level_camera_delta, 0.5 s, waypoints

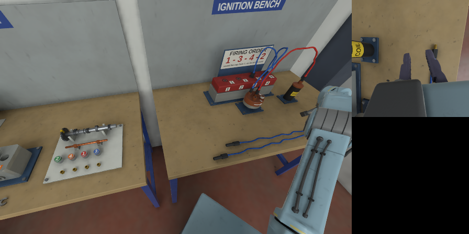R 771 536 510, 56 75 34, 45 7 -89, 29. Base. Camera 631, 0 76 65, 100 0 0

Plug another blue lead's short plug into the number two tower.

R517548462487529510500 B500500500
